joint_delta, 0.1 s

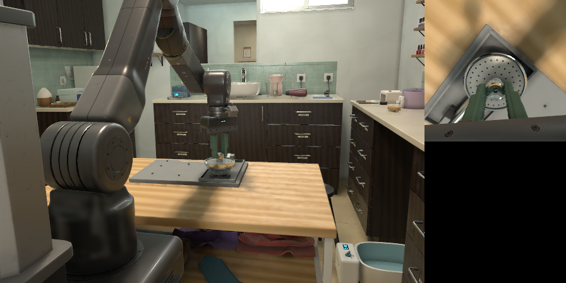R joints 3 48 73 0 59 -50, 625 -97 91, 0 0 -100, -73 69 0, 25. Torso joints 487. Base. Camera -459 -353 360, 95 24 -20, 24 -97 -2

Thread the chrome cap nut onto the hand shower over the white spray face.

R500501501499498775475
